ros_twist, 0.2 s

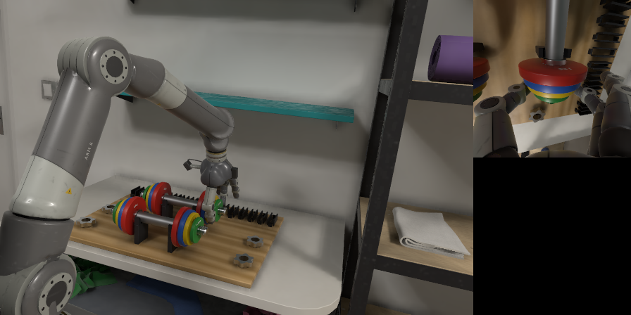R 646 -78 98, 24 2 -97, 97 7 24, 75, tips 0 -50 176, 30 98 175, 0 48 178, -30 98 175. Base. Camera -299 -486 522, 91 34 -24, 37 -92 9

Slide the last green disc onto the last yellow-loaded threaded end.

twist: {linear: {x: 0.002, y: 0.003, z: -0.001}, angular: {x: 0.00, y: 0.00, z: 0.00}}
gripper: {position: 0.093}
thumb: {thumb_x: 0.000, thumb_y: -0.013, thumb_z: 0.000}
index: {index_x: 0.000, index_y: 0.044, index_z: -0.027}
middle: {middle_x: 0.000, middle_y: 0.015, middle_z: -0.005}
ring: {ring_x: 0.000, ring_y: 0.044, ring_z: -0.027}
cmd_vel: {linear: {x: 0.000, y: 0.000}, angular: {z: 0.00}}
